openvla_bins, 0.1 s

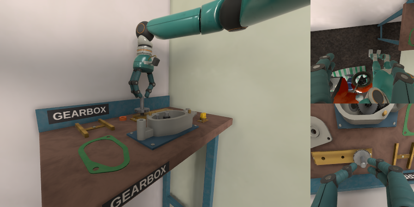R -50 -39 498, -5 99 11, -72 4 -69, 24, tips 0 -21 145, 12 20 146, -12 20 146. L -425 -185 -86, 0 99 17, 82 -9 56, 126, tips 0 75 145, 12 -74 147, -12 -74 147. Base. Head -34 10. Camera 147, 0 -99 -17

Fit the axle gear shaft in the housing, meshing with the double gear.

128 132 129 128 128 128 32 128 129 128 128 127 128 128 127 128 128 128 128 128 128 128 255 128 128 128 128 128 128 128 128 128 128 128 128 128 128
